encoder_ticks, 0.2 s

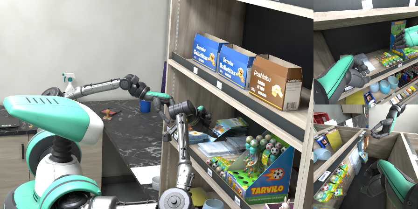R joints 103 33 -56 100 72 -72 -37, 542 -23 146, 82 -7 -57, 8 100 0, 17, tips 14 24 124, 15 70 126, 7 43 74, -10 40 66, -22 39 60. L joints -8 109 43 112 118 -46 38, 472 196 124, 20 -56 -81, -95 10 -30, 5, tips 15 -37 125, 21 -57 125, 4 -57 125, -13 -57 122, -28 -60 109. Torso joints 294. Base. Camera -201 -1465 745, 33 89 -30, 94 -33 5
3219,2418,1409,3182,2867,1228,1630,17,14,24,124,15,70,126,7,43,74,-10,40,66,-22,39,60,1957,3291,2540,3326,3389,1523,2477,5,15,-37,125,21,-57,125,4,-57,125,-13,-57,122,-28,-60,109,294,0,0,2048

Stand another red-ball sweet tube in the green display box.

3215,2362,1389,3136,2890,1188,1688,17,15,24,124,15,69,126,6,43,74,-10,41,65,-22,39,60,1957,3291,2540,3326,3389,1523,2477,5,15,-37,124,21,-57,125,4,-57,125,-13,-57,122,-28,-59,109,294,0,0,2048
